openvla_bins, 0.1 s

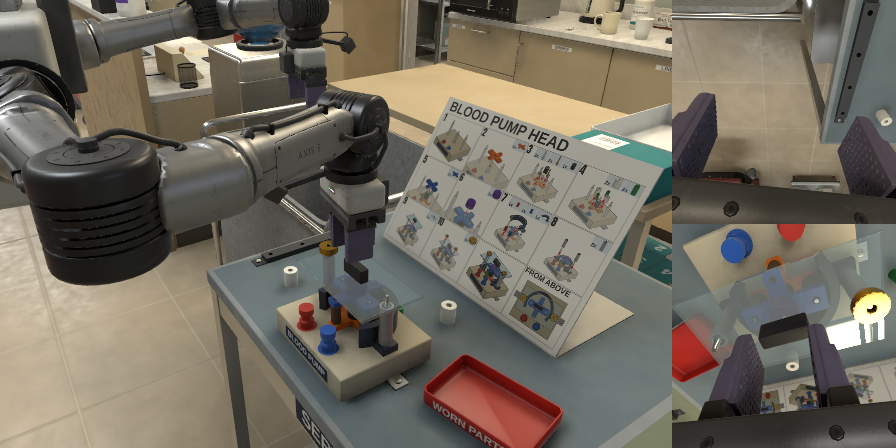R 21 27 761, 2 88 48, -40 -43 81, 37. L -59 -251 1114, 1 88 48, 38 44 -81, 94. Base. Camera 563, -1 -88 -48

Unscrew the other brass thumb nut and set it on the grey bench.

121 120 138 129 140 134 100 128 128 128 128 128 128 255 128 128 128
